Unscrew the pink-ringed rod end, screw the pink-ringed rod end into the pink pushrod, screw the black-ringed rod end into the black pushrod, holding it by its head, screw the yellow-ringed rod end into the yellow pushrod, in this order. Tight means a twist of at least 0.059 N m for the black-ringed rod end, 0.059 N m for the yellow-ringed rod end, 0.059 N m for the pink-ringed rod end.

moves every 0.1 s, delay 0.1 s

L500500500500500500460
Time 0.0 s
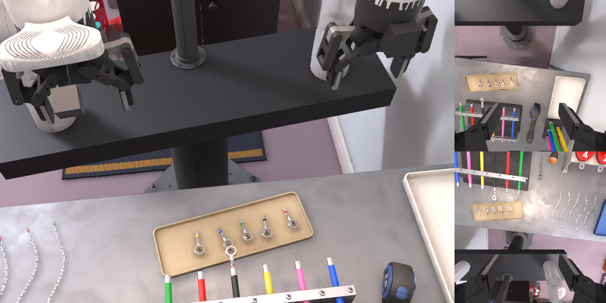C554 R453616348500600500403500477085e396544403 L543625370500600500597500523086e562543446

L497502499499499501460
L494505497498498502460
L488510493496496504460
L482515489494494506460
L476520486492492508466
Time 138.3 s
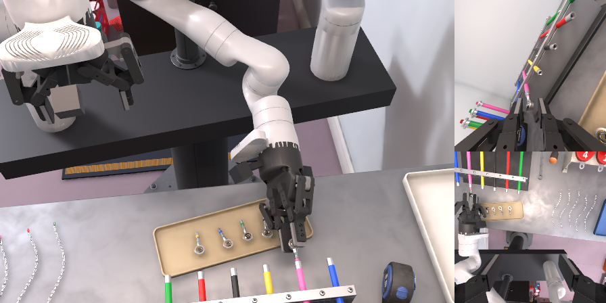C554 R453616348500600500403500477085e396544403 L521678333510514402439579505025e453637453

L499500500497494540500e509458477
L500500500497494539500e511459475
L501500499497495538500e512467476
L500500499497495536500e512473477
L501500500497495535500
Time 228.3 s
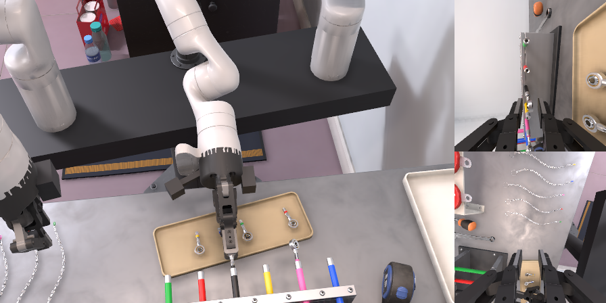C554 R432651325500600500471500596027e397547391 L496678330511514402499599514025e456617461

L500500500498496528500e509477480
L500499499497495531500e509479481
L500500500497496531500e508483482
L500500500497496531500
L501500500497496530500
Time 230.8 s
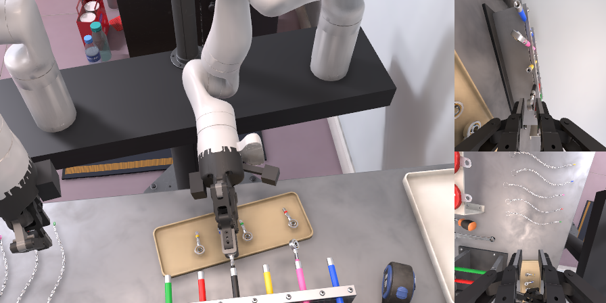C554 R432651325500600500471500596027e397547391 L496678330511514402493401485009e511595386

L500501500502505471497e466483536
L500501500503506462500e457482548
L500501500504506461500e457487551
L500501500504505461500e458493552
L500501500504505461500e460500552
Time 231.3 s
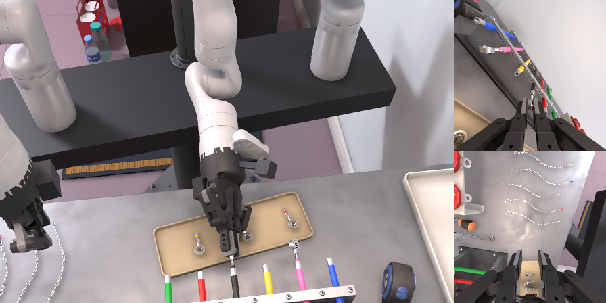C554 R432651325500600500471500596027e397547391 L496678330510514401434427483009e490588409

L500501500503505462500e461506552
L500501500503505462500e462512553
L500501500504505461500e463518554
L500501500504505462500e465525555
L500501500503505466500e470528547
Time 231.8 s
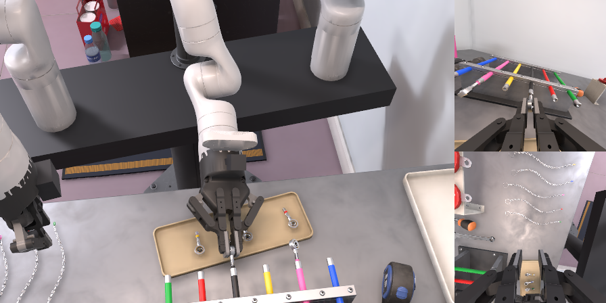C554 R432651325500600500471500596027e397547391 L496678330510515402401490488009e469596438

L500501500502504469500e480523532
L500501500502504470500e488516520
L500501500503504470500e491514517
L500501500503504470500
L500501500503505470500
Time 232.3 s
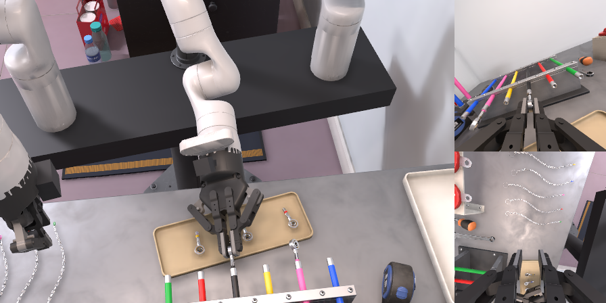C554 R432651325500600500471500596027e397547391 L496678330511514402411546497009e462605450

L500501500503505469500
L500501500503504468500
L500501500503504468500
L500501500502505472500
L500501500502504476500
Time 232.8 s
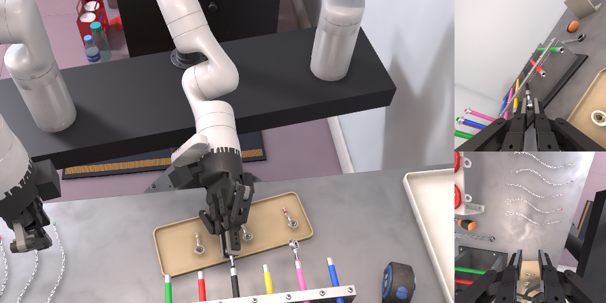C554 R432651325500600500471500596027e397547391 L496678330511514402452587507009e457614459

L500500500502503478500
L500500500502503478500e498508506
L500500500502503479516e499502501
L500500500502503480500e500500499
L500500500502503484500e500501500
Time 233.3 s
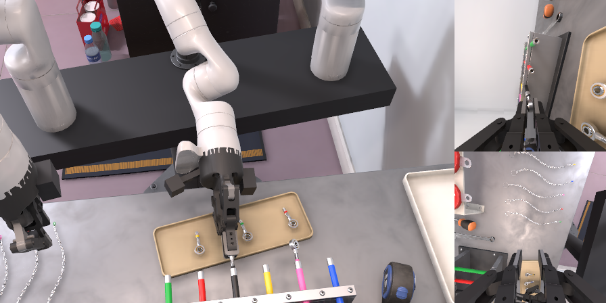C554 R432651325500600500471500596027e397547391 L496678330511514402492599513009e456618462

L500500500501501492500e500501501
hold
hold
L500500500
hold
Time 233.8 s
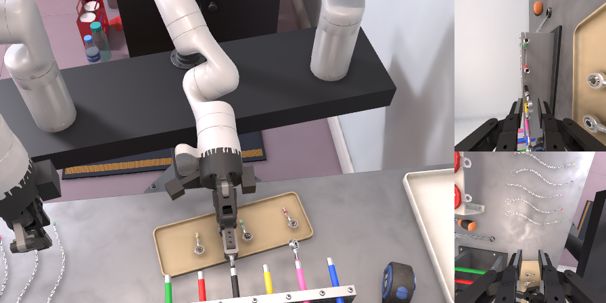C554 R432651325500600500471500596027e397547391 L496678330511514402499599514025e456618462

hold
L500500500499498514500e505485488
L500500500497496528500e508475480
L500499499497495532500e509478480
L499500500497496532500
L500500499497496531500
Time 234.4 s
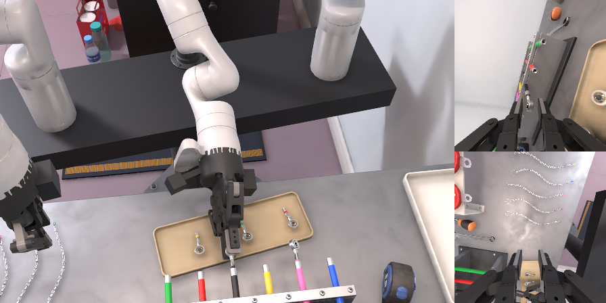C554 R432651325500600500471500596027e397547391 L496678330511514402460591509025e460609454

L501501500498496530500
L500500500497496531500e513479475
L500500500497496530500e519474464
L501500499497496531500e525472457
L500500499497495534500e529474453
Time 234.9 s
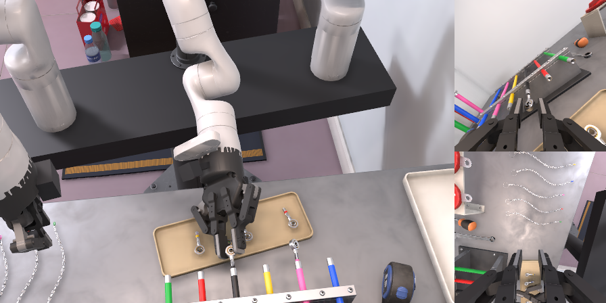C554 R432651325500600500471500596027e397547391 L496678330511514402415553498025e469596438

L500500499497495536500e532479451
L500500499497495536500e533484452
L500500499497495536500e533490453
L499500499496495536500e534495453
L500500498497496535500e535500454
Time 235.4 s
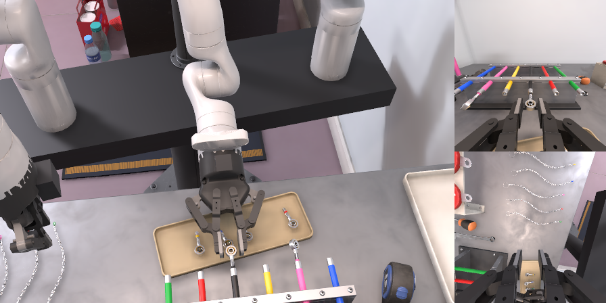C554 R432651325500600500471500596027e397547391 L496678330511515402402486487025e487588413

L500501498497496534500e535504456
L500500499497496532500e528506465
L500501499497496529500e517507478
L500501499497496527500e511506486
L500501500497497527500
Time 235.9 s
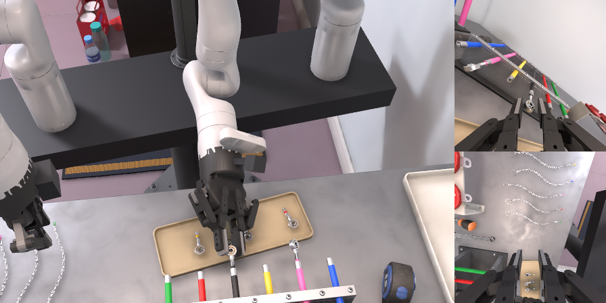C554 R432651325500600500471500596027e397547391 L496678330511514402430431482025e501590397

L500501500497497528500
L500501500498496528484
L500501500498496530500e519509479
L500501500497495535500e534520464
L501501499498497523500e524516474
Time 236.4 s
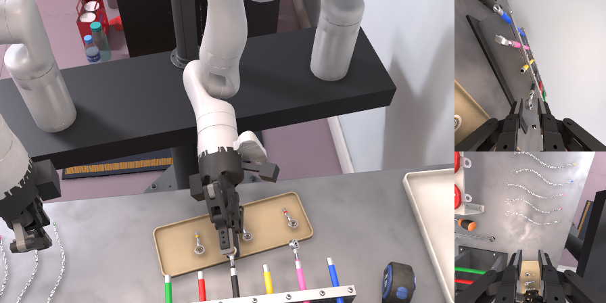C554 R432651325500600500471500596027e397547391 L496679330510515402480403484025e511595386

L500499499500502492500e490495510
L500501500503505469500e464481537
L500501501503505463500e457481547
L500500501503505462500e457486549
L500500501504505462500e459491550
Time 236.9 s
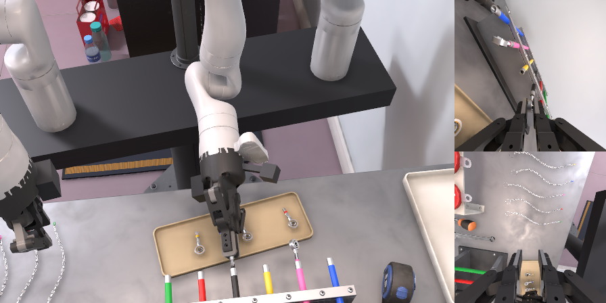C554 R432651325500600500471500596027e397547391 L496678330510514401451414483009e495589402

L500500501504505462500e460497551
L500500501504505462500e461503552
L500501501504505462500e462509554
L500501501503505461500e462517555
L500500501503505460500e463524557
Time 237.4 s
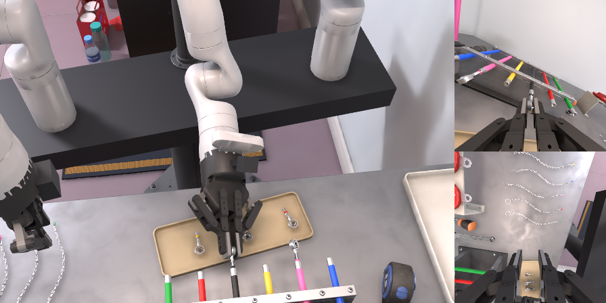C554 R432651325500600500471500596027e397547391 L496678330510514402406470486009e474593430

L500500502504505460500e464532559
L500500502504505460500e467540559
L500500502503505462500e476537546
L500499502503505465500e485527530
L499499502503505467500e490522522
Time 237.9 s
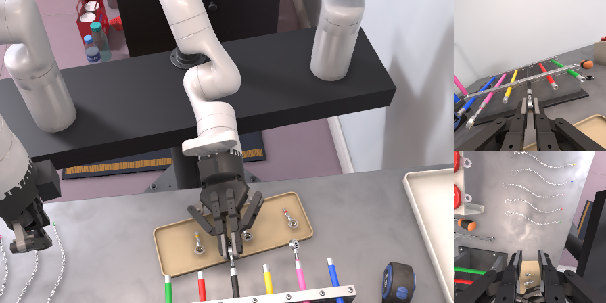C554 R432651325500600500471500596027e397547391 L496678329511515402409541496009e459610454

L499499502502504471500e492519518
L499499502502504475500
L499500502502504477500
L499500502501503477500e496511510
L499500502501503478500e498506506
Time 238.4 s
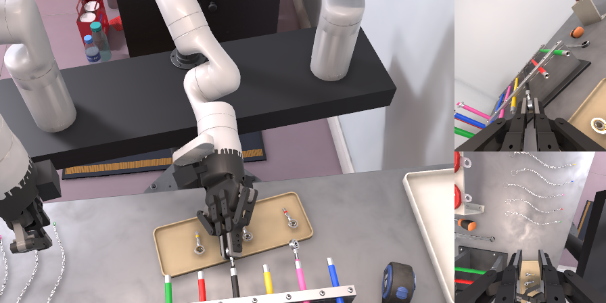C554 R432651325500600500471500596027e397547391 L497678329511515402440580505009e456618461

L499500502502503480500e500500502
L499500502502503481500e501498501
L499500502502503481500e500499501
L499500502502503480497e500500502
L499500502502503480507e500500502
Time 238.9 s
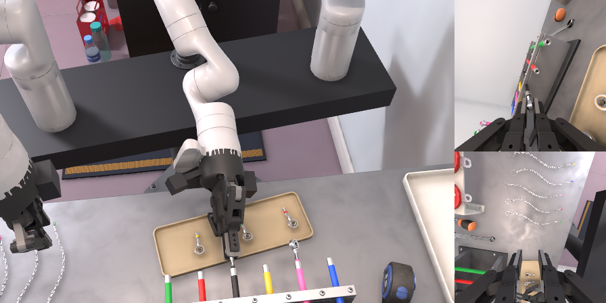C554 R432651325500600500471500596027e397547391 L497678330512514402474596510010e456618461

L499500501502503484500e500501503
hold
L499500501501501497500
hold
hold
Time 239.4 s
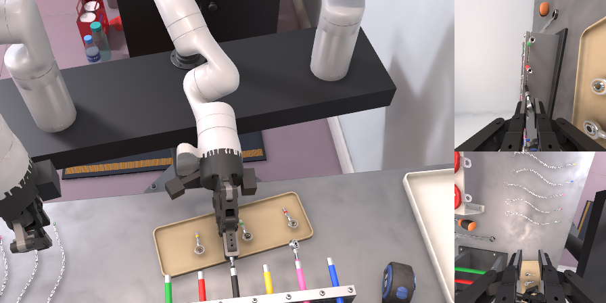C554 R432651325500600500471500596027e397547391 L496678330511514402491599513011e456619462

hold
hold
L500500501500500499514
hold
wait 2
L500500500
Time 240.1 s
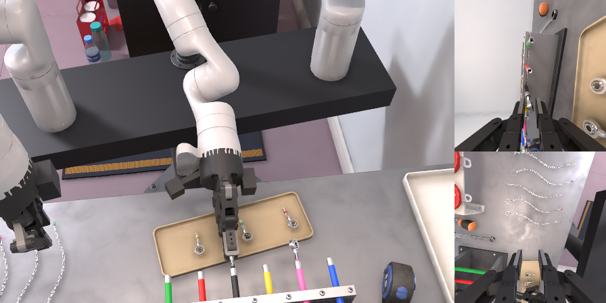C554 R432651325500600500471500596027e397547391 L496678330511514402492599513025e456619462

hold
Le501495497
Le504487490
Le506481485
Le507480483
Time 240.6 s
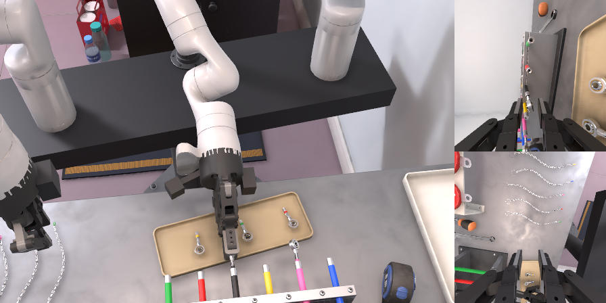C554 R432651325500600500471500596027e397547391 L496678330511514402492599513025e457614458

Le508480482
Le509481481
L500500500e510481481
Le510482480
R501500500 L500500500e509485484
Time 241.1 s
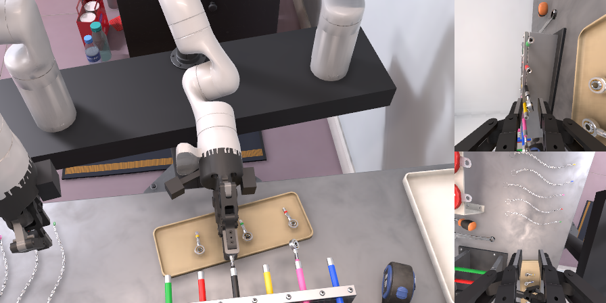C554 R432651325500600500471500596027e397547391 L496678330511514402492599513025e462604448

R503501500500498500500 L500500502e505492493
R507503502500494500500 L499499506
R511504503500490500500 L499496510500500501500
R516505504500487500500 L499492512500500504500
R519507505500485500500 L501487511499499507500
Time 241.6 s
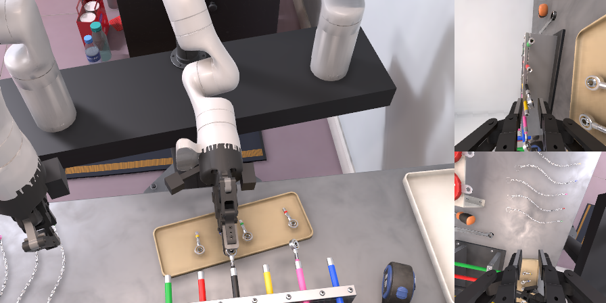C554 R435652325500600500461500592027e398548390 L496677333511514402491599513025e464599449

R521508506500483500500e508502495 L505484510498497510500
R520507505500482500500 L510484509497495512500e510482501
R521507505500482500500 L517487508496492513500e508487498
R522508505500482500500 L525491508494490513500
R523508506500482500500 L528495510494490512500
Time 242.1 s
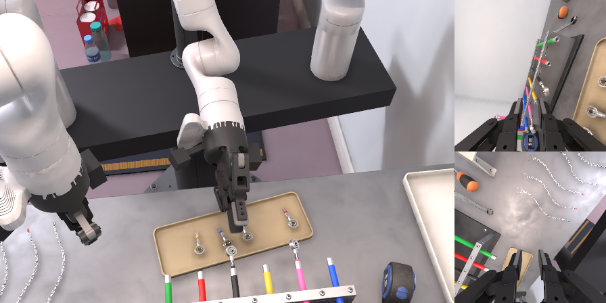C554 R447657329500600500433500574027e402550386 L502669339518511402469595505025e468592451

R521508505500482500500 L530497510493489512500
R522508506500482500500 L531498511493488512500
R521507505499482500500 L531498511494489512500
R523507506500482500500 L531498511494489512500
R521508505500482500500 L532497510493488512500
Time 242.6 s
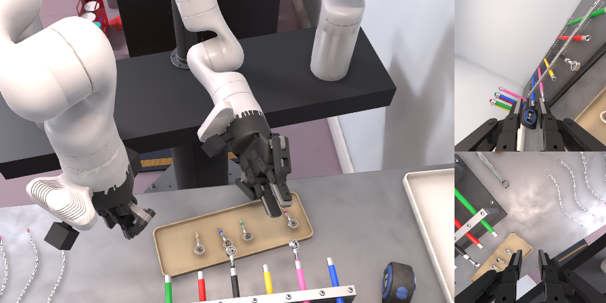C554 R459661332500600500411500546027e406552381 L519667345535506407448584485025e467595450

R521508506500482500500 L532498511493487512500
R521508506500482500500 L532498511494488512500
R522507506500482499500 L531498511494488512500
R522508505500482500500 L532498511494488512500
R521508504500483500500 L530498511494489512500
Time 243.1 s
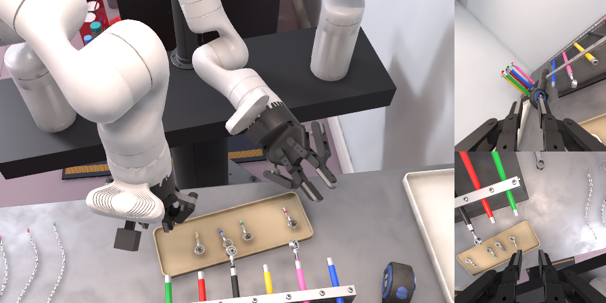C554 R471665335500600500401500512027e411556375 L536666352554505416436567462025e468593447

R520512505500484500500 L531498511494488512500
R516515503500487500500 L530498511494488512500e510488488
R514520501500490500500 L530498511494488512500e513485485
R511523499499493499500 L530498511494489512500e514485486
R508524499500494499500 L530498511494489512500
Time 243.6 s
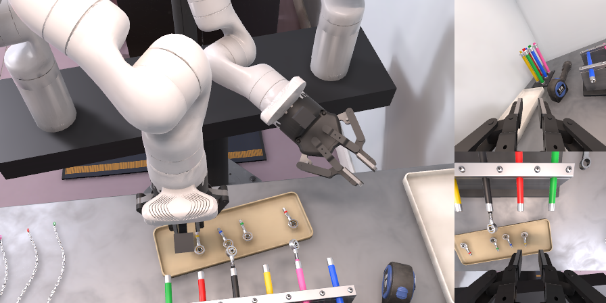C554 R480674337500600500401500487027e417562368 L553665358570510429433546441025e474587441

R506520499500496500500 L531498511494488512500
R504514498 L531498511494488512500
R503507500500499500500 L531498512494489512500
R500503500 L526499510495490511500
L520498508496492508500
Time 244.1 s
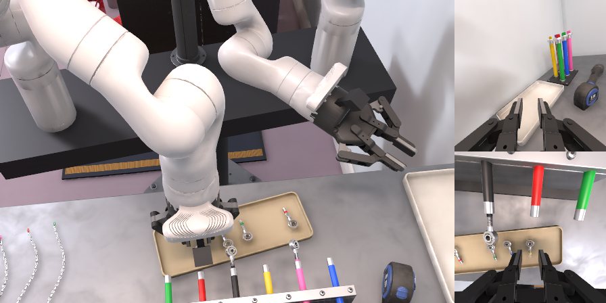C554 R483682337500600500402500481027e420565364 L569664365580519443440522423025e483577436

L513499505497495505500
L507500503498497503500
L503500501
hold
hold
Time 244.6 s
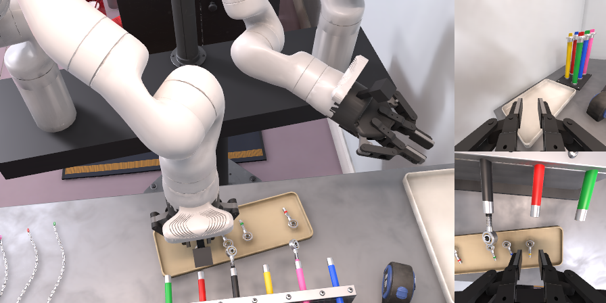C554 R483682337500600500402500481027e420565364 L575664367582522448444515418025e486575435

R500502499
R500505499
R500511500
R500514500
R500515500
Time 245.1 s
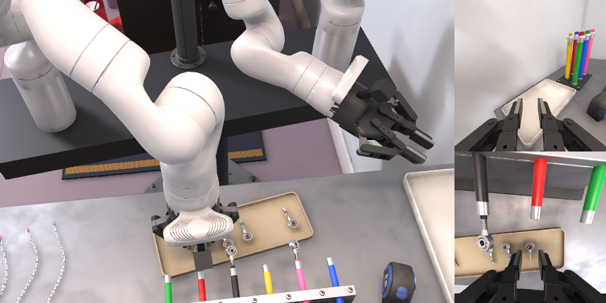C554 R483686336500600501402500481027e421567363 L575664367582522448444515418025e486575435

R501514499
R501513501
R500510500
R500506500
R499503500
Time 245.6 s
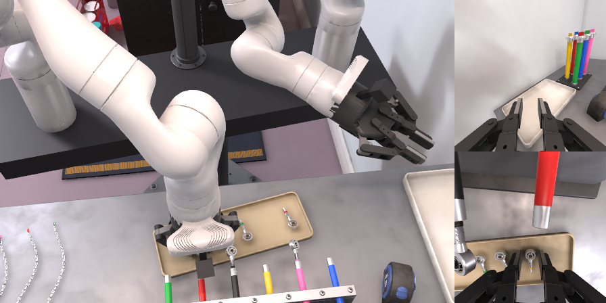C554 R483692336500600500402500481027e422569361 L575664367582522448444515418025e486575435

R500501500
R500500499
R500500499500501500482
hold
hold
hold
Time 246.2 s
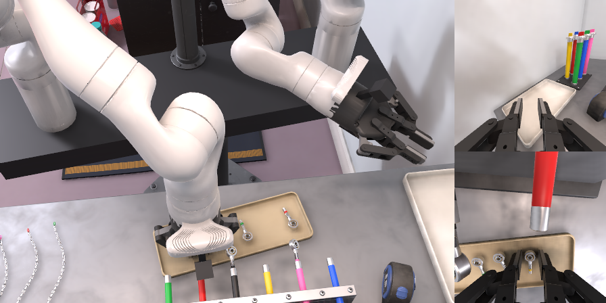C554 R483693336500600500402500482027e423569361 L575664367582522448444515418025e486575435

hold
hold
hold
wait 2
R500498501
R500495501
